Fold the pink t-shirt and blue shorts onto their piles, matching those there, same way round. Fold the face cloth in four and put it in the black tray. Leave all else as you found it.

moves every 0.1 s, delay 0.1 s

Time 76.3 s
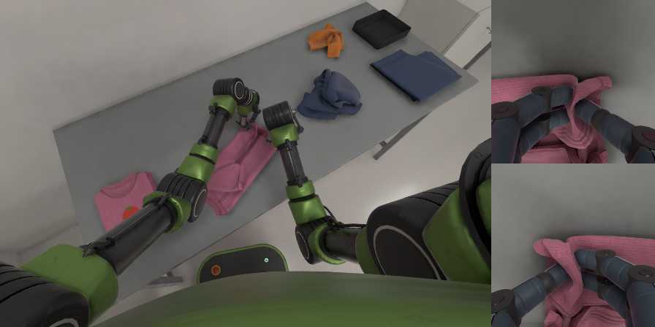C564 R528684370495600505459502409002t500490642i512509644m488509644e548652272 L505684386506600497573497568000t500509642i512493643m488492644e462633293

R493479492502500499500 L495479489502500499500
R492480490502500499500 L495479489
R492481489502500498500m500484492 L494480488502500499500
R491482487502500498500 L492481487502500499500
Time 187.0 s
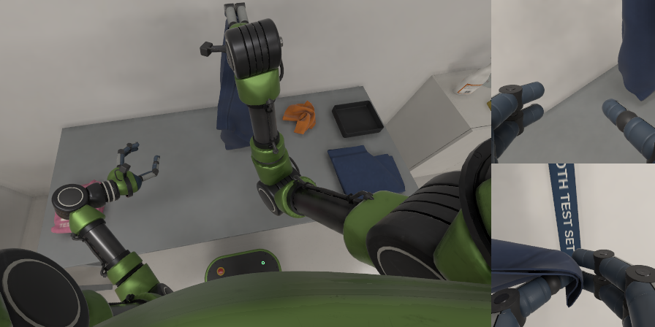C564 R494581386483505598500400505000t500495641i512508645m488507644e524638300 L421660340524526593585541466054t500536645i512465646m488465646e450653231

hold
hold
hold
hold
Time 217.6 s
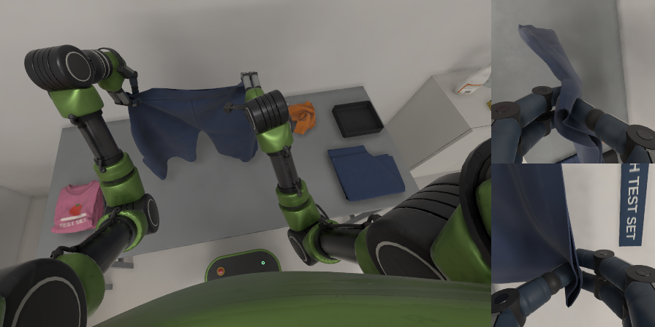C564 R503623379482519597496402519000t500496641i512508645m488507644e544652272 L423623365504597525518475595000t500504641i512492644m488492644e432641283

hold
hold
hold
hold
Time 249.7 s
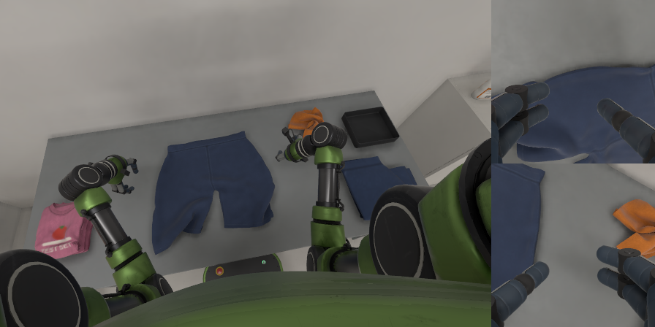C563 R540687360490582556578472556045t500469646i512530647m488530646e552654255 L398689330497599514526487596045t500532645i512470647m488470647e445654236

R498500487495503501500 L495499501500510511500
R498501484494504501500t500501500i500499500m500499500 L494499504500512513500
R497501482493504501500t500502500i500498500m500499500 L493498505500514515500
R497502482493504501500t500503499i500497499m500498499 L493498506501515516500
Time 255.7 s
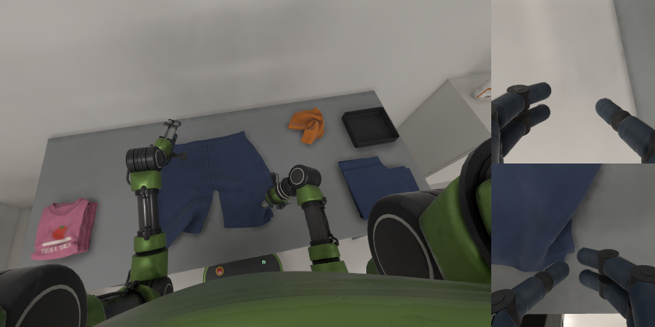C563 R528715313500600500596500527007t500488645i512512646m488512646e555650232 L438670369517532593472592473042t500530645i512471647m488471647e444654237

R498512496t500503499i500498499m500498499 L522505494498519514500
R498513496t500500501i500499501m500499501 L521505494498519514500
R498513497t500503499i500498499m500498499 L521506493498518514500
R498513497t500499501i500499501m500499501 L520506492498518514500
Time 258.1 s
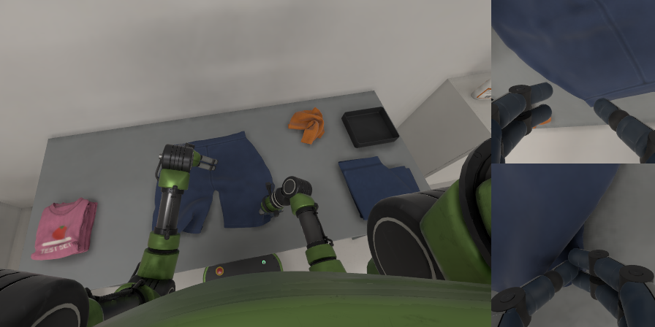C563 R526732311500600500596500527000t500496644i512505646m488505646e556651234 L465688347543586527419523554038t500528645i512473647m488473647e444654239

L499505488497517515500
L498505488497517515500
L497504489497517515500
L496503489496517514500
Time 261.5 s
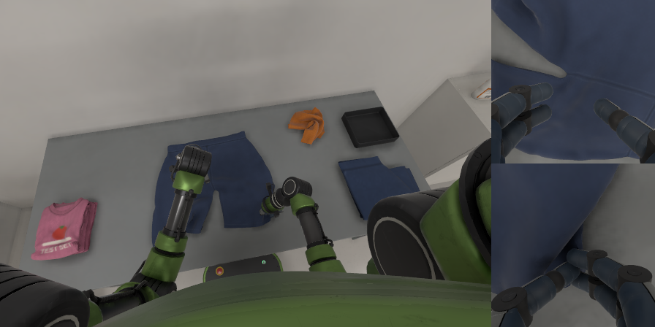C563 R526733311500600500596500527000t500499643i512503645m488503645e556651234 L460692337500600500461500592038t500528645i512473647m488473647e444654239

R511500494t500520487i500482490
R511500494
R511501494
R511502494
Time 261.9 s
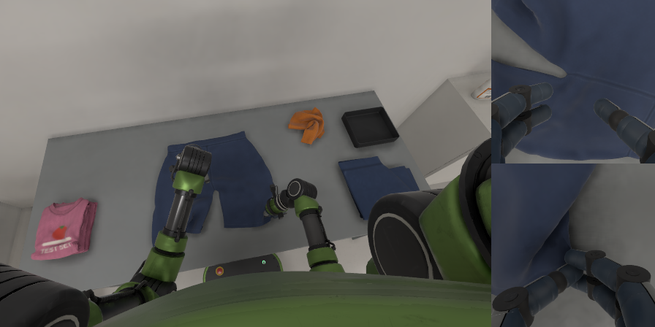C563 R530733309500600500596500527000t500501642i512501645m488501645e555650232 L460692337500600500461500592038t500528645i512473647m488473647e444654239

R510502494
R510501494
R511501494t500518489i500485492m500485492
R511501494t500512493i500490495m500490495
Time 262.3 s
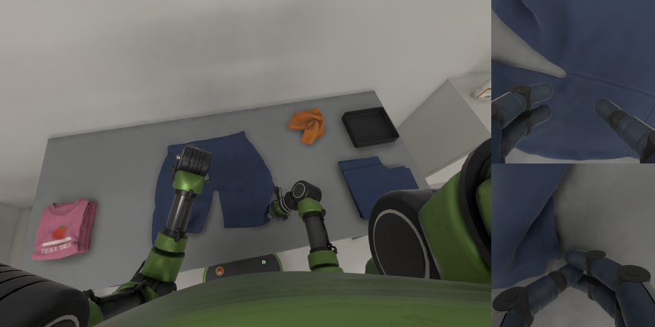C563 R534734307500600500596500527000t500501642i512501645m488501645e553650230 L460692337500600500461500592038t500528645i512473647m488473647e444654239

R511501494t500506496i500495497m500495497
R511501493t500499500i500499500m500500499
R511501494t500496501i500502501m500502501
R511501494m500502501
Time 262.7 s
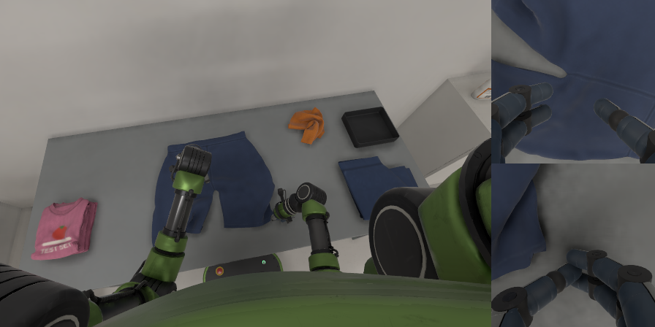C563 R537734305500600500596500527000t500499643i512503645m488503645e551649229 L460692337500600500461500592038t500528645i512473647m488473647e444654239

R509500495
R505500496i500501500
hold
hold
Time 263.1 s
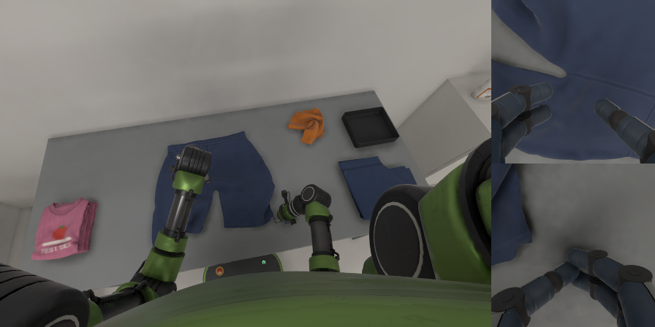C563 R541735304500600500596500527000t500497643i512504646m488504646e549649228 L460692337500600500461500592038t500528645i512473647m488473647e444654239

Ri500501500
Rt500498500
hold
R501497500i500502501
R502496500
hold
R501498499t500499501i500501500
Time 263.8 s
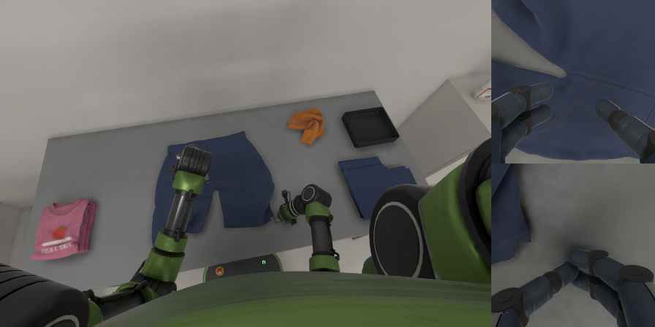C563 R541734304500600500596500527000t500496643i512504646m488504646e549649227 L460692337500600500461500592038t500528645i512473647m488473647e444654239

hold
hold
hold
R498495500500501500500t500498500i500501500m500502500
R496491501t500495501i500503501m500505501
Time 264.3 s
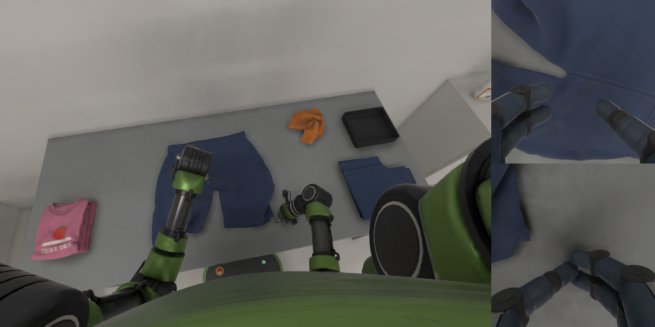C563 R541733304500600500596500526000t500496643i512505646m488504646e549649227 L460692337500600500461500592038t500528645i512473647m488473647e444654239

R493487503499502500500t500487502i500510501m500512501
R490485503499502500500t500487502i500511501m500512501
R487486505500503500500
R484490505500503501500i500505500
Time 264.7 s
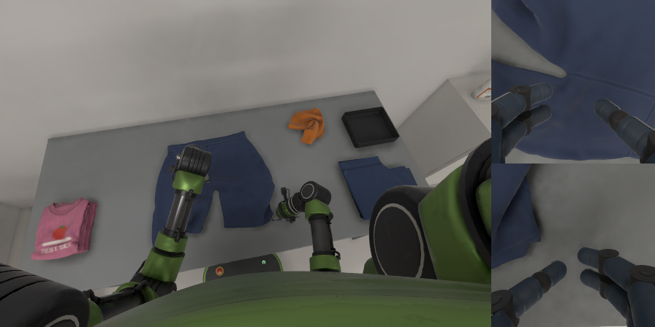C563 R539729305501600500597500525014t500484645i512514647m488515647e550649227 L460692337500600500461500592038t500528645i512473647m488473647e444654239

R480495506500504501500t500495500i500505500m500505500
R478499507500504500500i500505500
R479502506500504500500t500495500i500506500m500505500
R482505505
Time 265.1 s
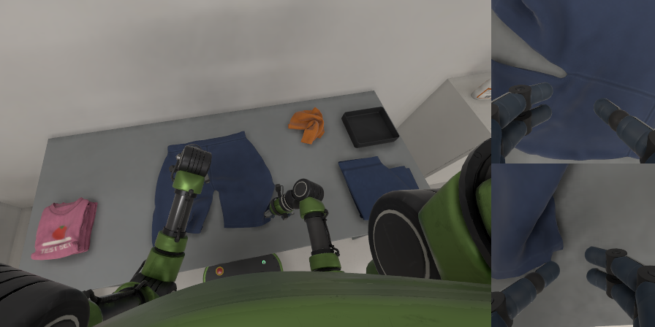C563 R532728307501600499598500520025t500478645i512520647m488520647e554649228 L460692337500600500461500592038t500528645i512473647m488473647e444654239

R488509502500502501500i500502499
R494512500
R498513499
R499512500
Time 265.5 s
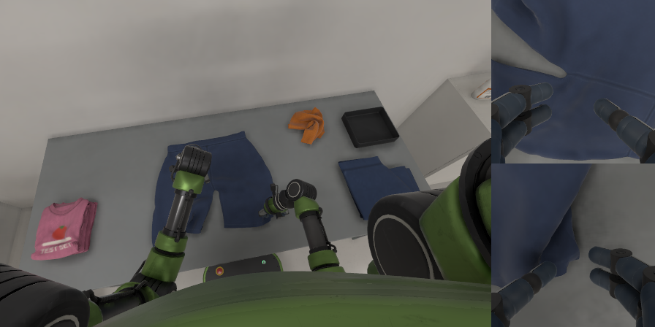C563 R528732308500600499598500518030t500476645i512523646m488523647e556650230 L460692337500600500461500592038t500528645i512473647m488473647e444654239

R500508499
R500504499
hold
R500500499
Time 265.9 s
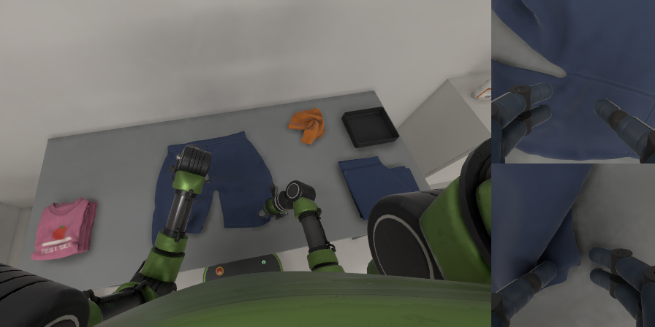C563 R528734308500600499598500518030t500476645i512523646m488523647e556650231 L460692337500600500461500592038t500528645i512473647m488473647e444654239

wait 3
R500501499
hold
R500501499
hold
R500501499
hold
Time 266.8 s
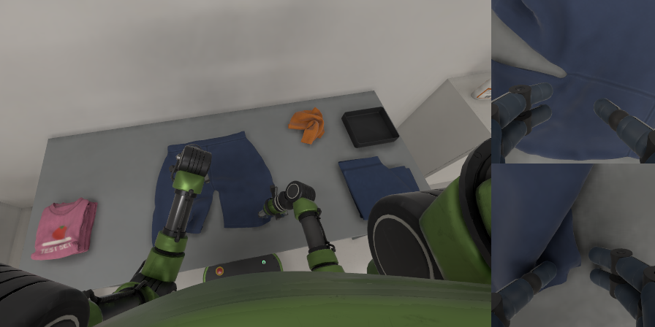C563 R528734308500600499598500518030t500476645i512523646m488523647e556650231 L460692337500600500461500592038t500528645i512473647m488473647e444654239

R500501499
R500501499
R500501499
R501501499t500501500m500497499
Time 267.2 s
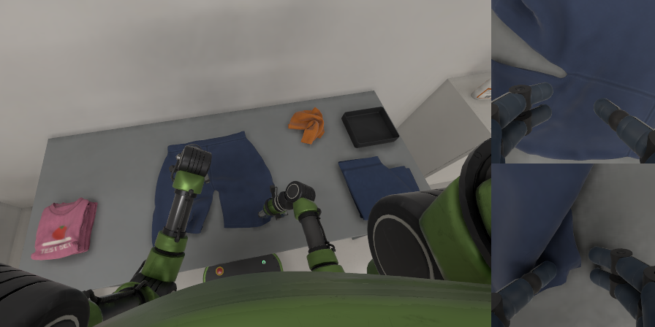C563 R528735308500600499598500518030t500476645i512523646m488523647e556650231 L460692337500600500461500592038t500528645i512473647m488473647e444654239

R502501500t500507498i500495499m500493498
R503501500t500504500i500496500m500496499
hold
R503500499t500504499i500497499m500496499
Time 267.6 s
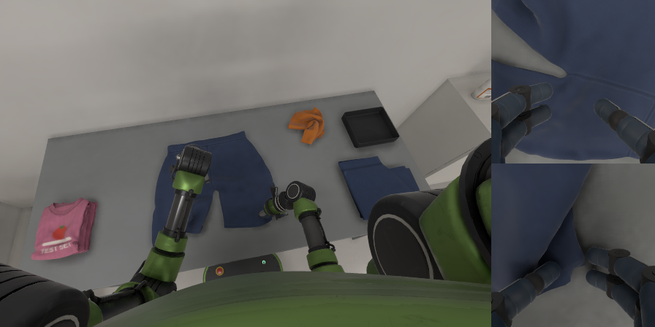C563 R528735309500600499598500518022t500480644i512520646m488518646e555650232 L460692337500600500461500592038t500528645i512473647m488473647e444654239

R503500499t500502501i500498501m500498501
R503501499t500503501i500497501m500497501
R503501500t500502501i500497501
R504501500t500504500i500495500m500496500
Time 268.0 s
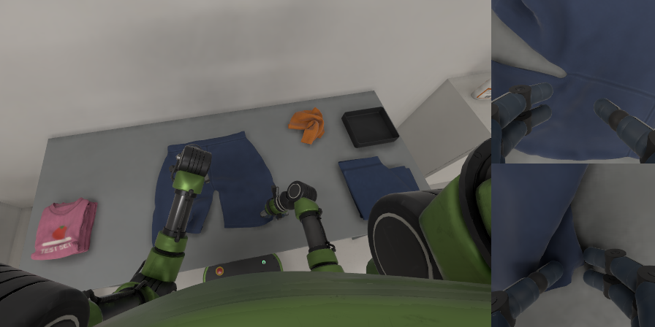C563 R529735309500600499598501518017t500482645i512517647m488516647e555650232 L460692337500600500461500592038t500528645i512473647m488473647e444654239

R504502500t500506498i500495498m500495498
R504502500t500517493i500487495m500487495
R503501500t500525487i500481491m500480491
Rt500522488i500482492m500482492
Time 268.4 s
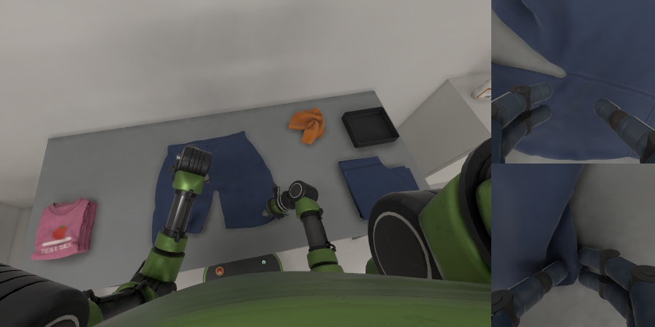C563 R530736309500600499598501518004t500490643i512511645m488510645e554650232 L460692337500600500461500592038t500528645i512473647m488473647e444654239

R501500499
R500501499
Ri500485493
R500501499
R500501499
hold
R500502499
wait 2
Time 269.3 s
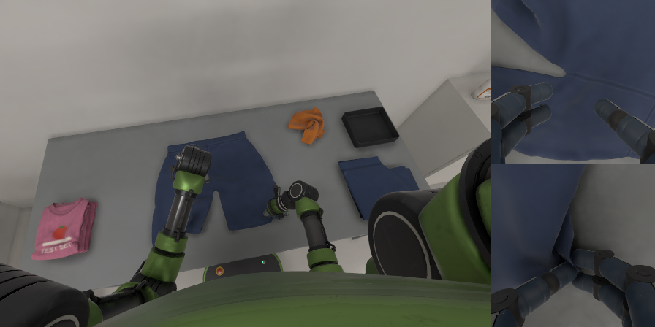C563 R531736309500600499598500518000t500495641i512507644m488505643e554650232 L460692337500600500461500592038t500528645i512473647m488473647e444654239

R500501499
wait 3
R500498499
R500494499
R501488498501500500500
R502484498
R504483496
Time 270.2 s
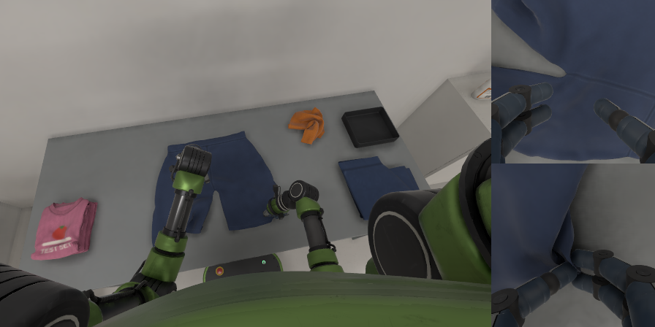C563 R531734309500600499598500518000t500495641i512507644m488505643e554650231 L460692337500600500461500592038t500528645i512473647m488473647e444654239

R505483496
R507487494
R510490493
R513494490
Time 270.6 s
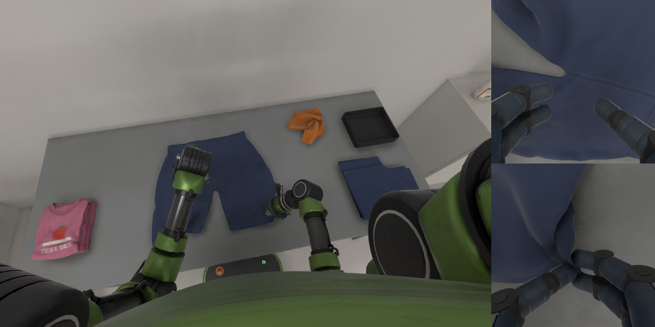C563 R533729308500600500598500518000t500495641i512507644m488505643e554649228 L460692337500600500461500592038t500528645i512473647m488473647e444654239

R516496489
R515499489500500499500
R512502491
R507503494
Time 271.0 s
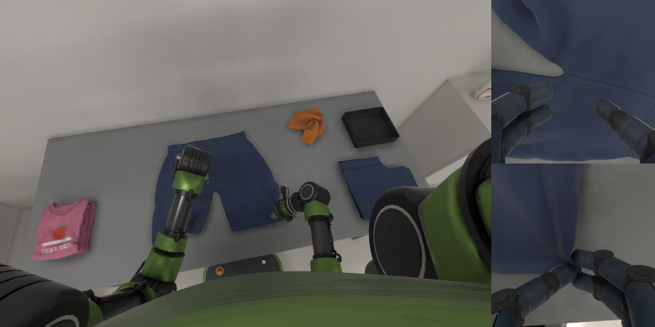C563 R537727305500600500598500518000t500495641i512507644m488505643e551648225 L460692337500600500461500592038t500528645i512473647m488473647e444654239

hold
hold
hold
hold
R500499499t500514493i500488495m500489495
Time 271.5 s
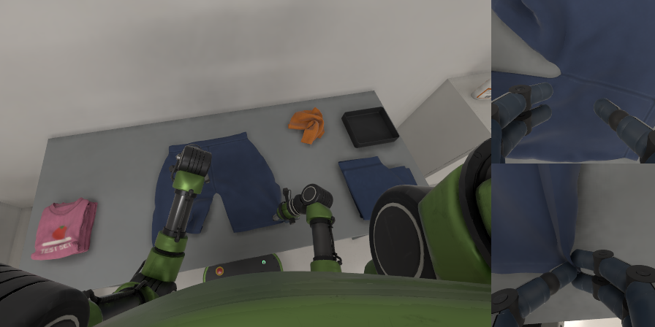C563 R539728303501600500598499518000t500494642i512507644m488505644e550648224 L460692337500600500461500592038t500528645i512473647m488473647e444654239

Rt500509496i500492497m500493497
R500499500t500507497i500494498m500494498
Rt500503499i500497499m500498499
R500499500500500501500t500495502i500504501m500505501
Rt500486504i500511502m500513503
R500499500t500485504i500512502m500513503
Rt500490502
Ri500504501
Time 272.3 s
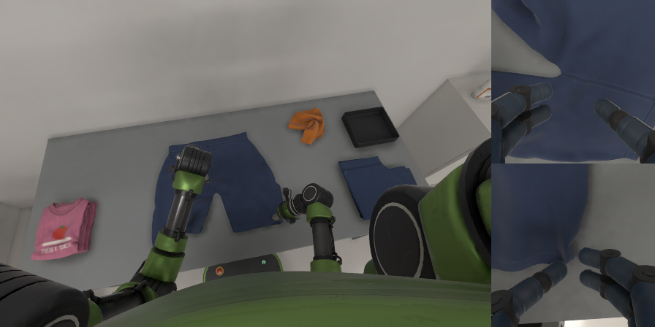C563 R539728304500600500598500518015t500483645i512516646m488515646e549648224 L460692337500600500461500592038t500528645i512473647m488473647e444654239

Ri500501500m500501500
Rt500496500i500504500m500504500
R500499499
R500498499m500504500
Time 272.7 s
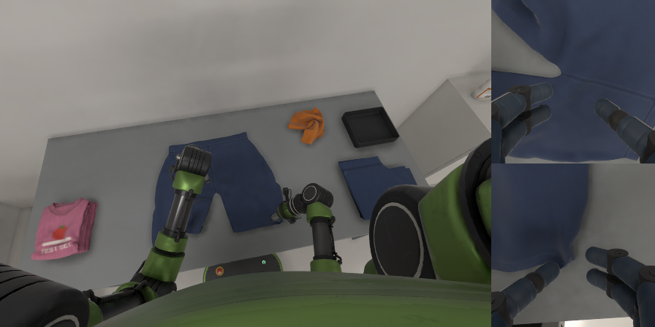C563 R539728304500600500598500518028t500477646i512522647m488521647e550648224 L460692337500600500461500592038t500528645i512473647m488473647e444654239

R500497500t500497500i500503500m500504500
R499494501i500503500
R498485507500502500500t500498500
R496473513500504500500i500502500m500502500
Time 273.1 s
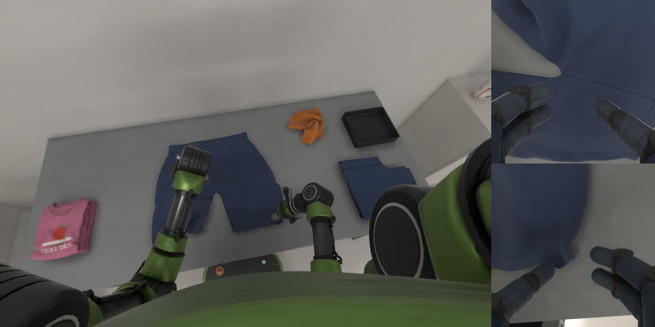C563 R539727304500600500598500518034t500474646i512525647m488525647e550648224 L460692337500600500461500592038t500528645i512473647m488473647e444654239

R494462521500506500500t500499500
R493456526500509500500
R494459530500511500500
R496464531500514500500
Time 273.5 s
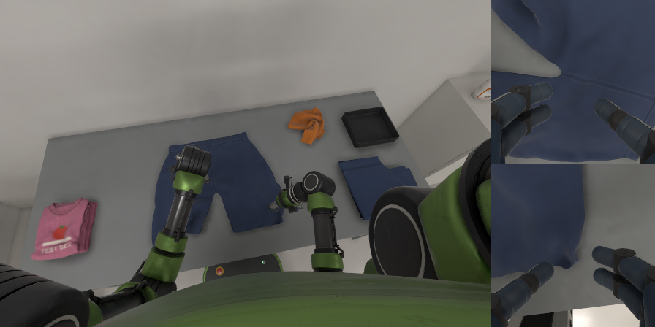C563 R537714312500600500600500510036t500473646i512526647m488526647e551649227 L460692337500600500461500592038t500528645i512473647m488473647e444654239

R499469534500517500500
R502472536500519500500
R505474536500521500500
R507476536501523500500
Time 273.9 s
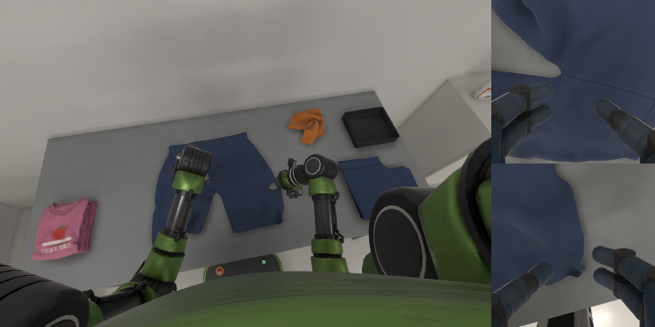C563 R537702325500600500599500486036t500473646i512526647m488526647e552652237 L460692337500600500461500592038t500528645i512473647m488473647e444654239

R508479534501523500500
R508482531501523500500
R509484528500522500500
R510485526500521500500
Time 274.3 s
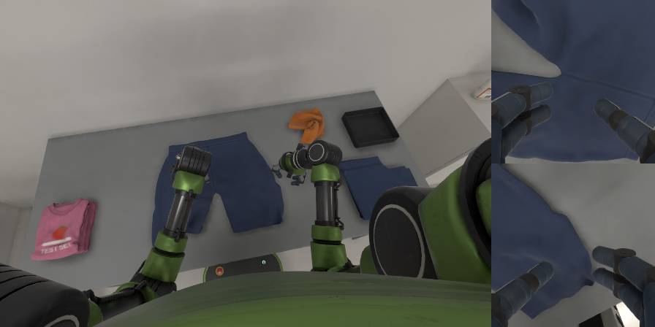C563 R540696337500600500592500460036t500473646i512526647m488526647e552653244 L460692336500600500461500592038t500528645i512473647m488473647e444654239

R512486525500521500500
R514487524501521500500t500499500i500501500
R515489523501521500500
R516490521501520500500
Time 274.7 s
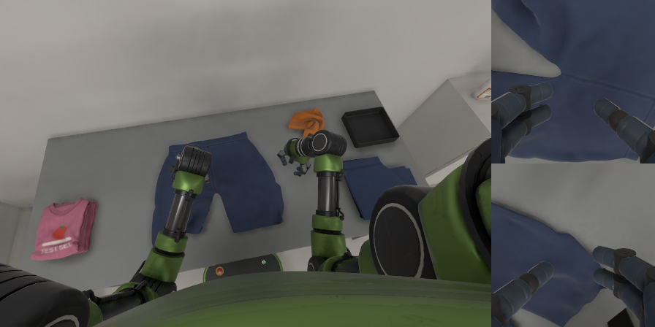C564 R544692344500600500580500441037t500472646i512526647m488526647e552653249 L460692336500600500461500592038t500528645i512473647m488473647e444654238

R516492519500519500500
R516493516500517499500
R513496512500514499500
R510497508501511499500
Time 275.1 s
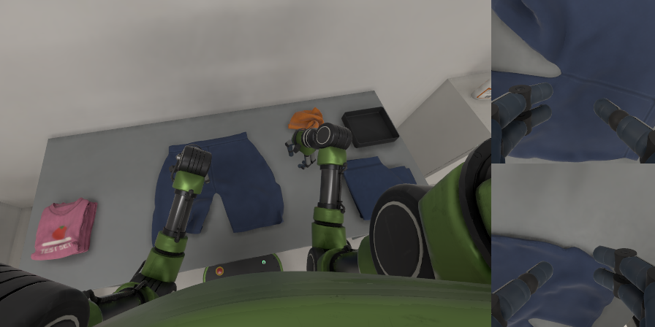C564 R550689351500600500565500424038t500472646i512527647m488526647e552654254 L460692336500600500461500592038t500528645i512473647m488473647e444654238

hold
hold
R501499499500501500500
hold
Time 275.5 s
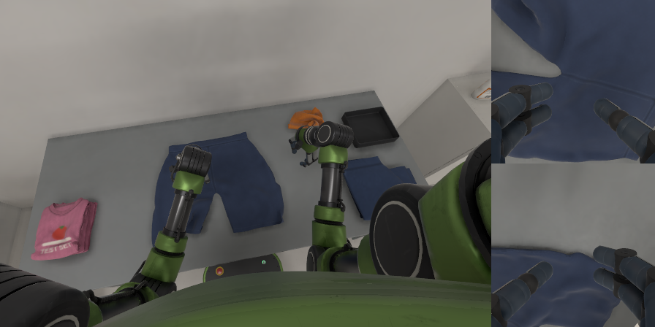C564 R552689353500600500559500420038t500472646i512527647m488526647e552654255 L460692336500600500461500592038t500528645i512473647m488473647e444654238

hold
hold
B500499502
B499498508
B498496517
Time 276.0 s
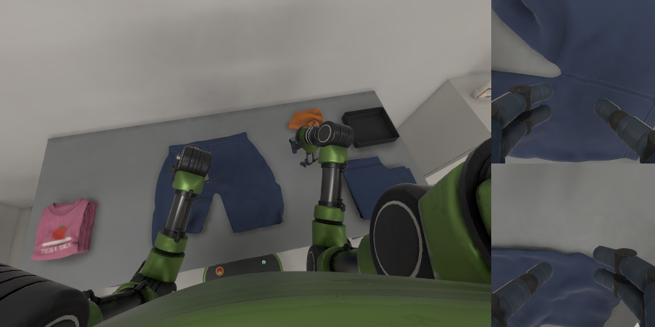C564 R552689353500600500559500419038t500472646i512527647m488526647e552654255 L460692336500600500461500592038t500528645i512473647m488473647e444654238

B498493526
B497490535
B496488543
B495486551
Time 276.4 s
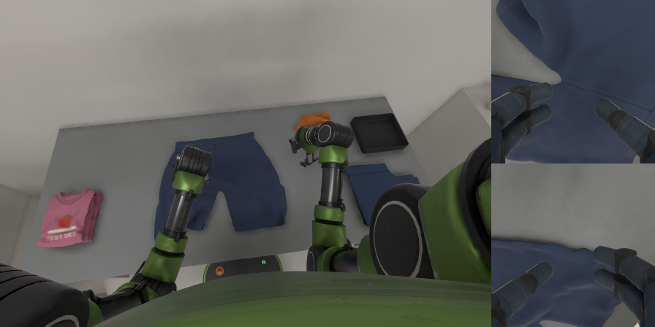C564 R552689353500600500559500419038t500472646i512527647m488526647e553654256 L460692336500600500461500592038t500528645i512473647m488473647e445654237

B495483558
B494482564
L500500499 B494481570
B494479575
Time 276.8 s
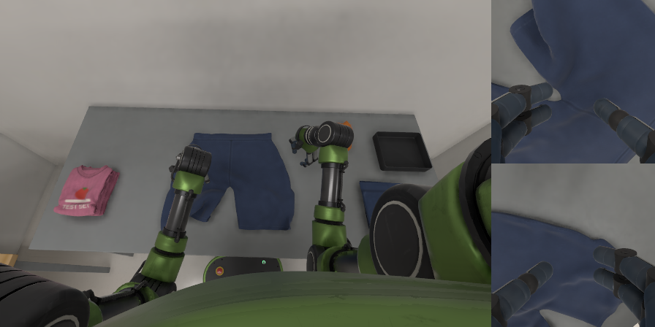C563 R552689353500600500559500419038t500472646i512527647m488526647e552654255 L460692336500600500461500592038t500528645i512473647m488473647e444654238

B494477578
B494477581
B493477583
B493477583
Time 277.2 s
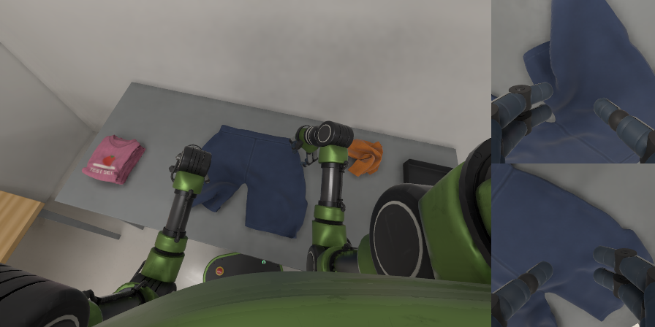C563 R552689353500600500559500419038t500472646i512527647m488526647e552654255 L460692336500600500461500592038t500528645i512473647m488473647e444654239

B493477583
B494477582
B494478579
B494479576
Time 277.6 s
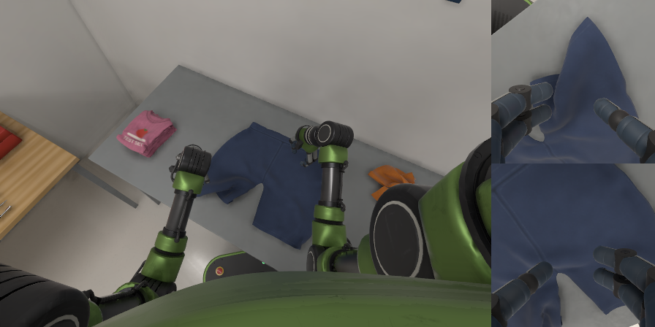C563 R552689353500600500559500419038t500472646i512527647m488526647e552654255 L460692337500600500461500592038t500528645i512473647m488473647e444654239

B494480572
B494481566
B495483560
B495485554
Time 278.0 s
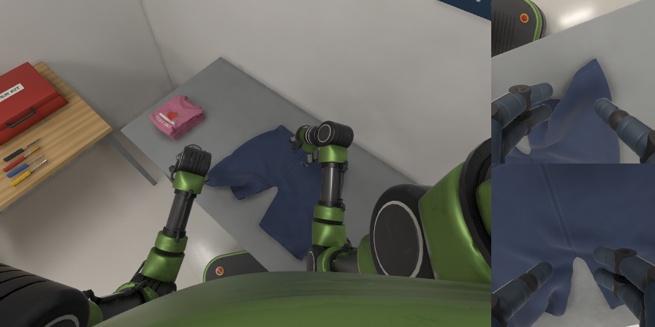C564 R552689353500600500559500419038t500472646i512527647m488526647e552654255 L460692336500600500461500592038t500528645i512473647m488473647e444654238

B496487546
B496490538
B497492529
B498494521
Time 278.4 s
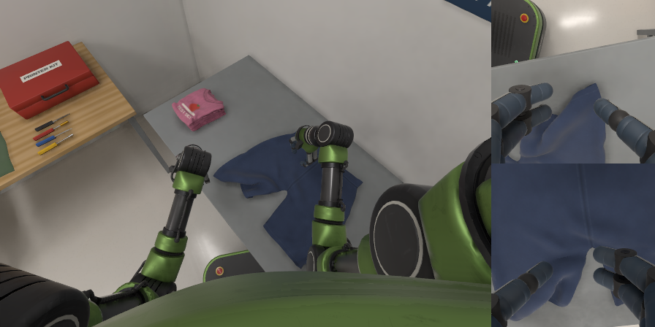C564 R552689353500600500559500419038t500472646i512527647m488526647e552654255 L459692336500600500461500592038t500528645i512473647m488473647e444654238

B499497512
hold
R499499499
hold
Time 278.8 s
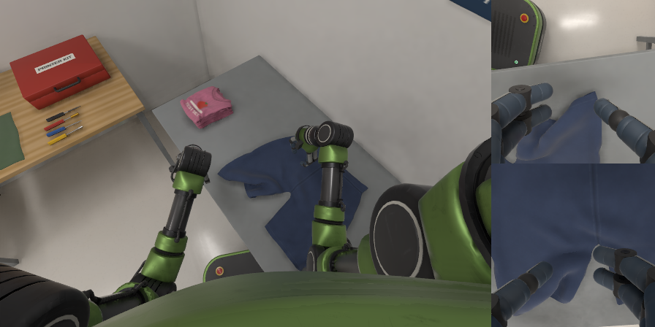C564 R552689353500600500559500419038t500472646i512527647m488526647e552654255 L459692336500600500461500592038t500528645i512473647m488473647e444654238

hold
hold
hold
R500503499e500504501 L500503499e500504501
R500511499e500512501 L500511499e500511501
